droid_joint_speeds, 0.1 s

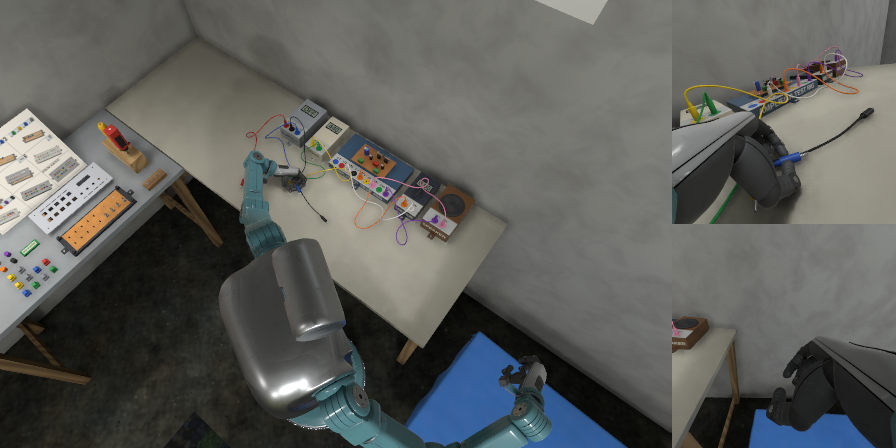R joints 38 48 0 96 72 -85 21, 520 -349 261, -1 50 -86, 100 2 0, 9, tips 17 30 107, 18 64 108, 6 43 74. L joints 2 43 57 41 78 -91 -66, 265 605 -2, 13 -52 -85, -99 0 -15, 1, tips 19 -33 106, 19 -55 110, 6 -43 71. Torso joints 375. Base. Camera 36 -300 1527, 17 41 -90, 89 -45 -3

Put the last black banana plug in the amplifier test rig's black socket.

[-0.01, 0.01, 0.01, 0.01, 0.01, 0.00, 0.00, 0.91, 0.000, 0.000, 0.000, 0.000, 0.000, 0.000, 0.000, 0.000, 0.000, -0.06, -0.03, 0.04, 0.16, 0.02, -0.04, 0.10, 1.00, 0.000, 0.000, 0.000, 0.000, 0.000, 0.000, 0.000, 0.000, 0.000, 0.000, 0.000, 0.000, 0.00]
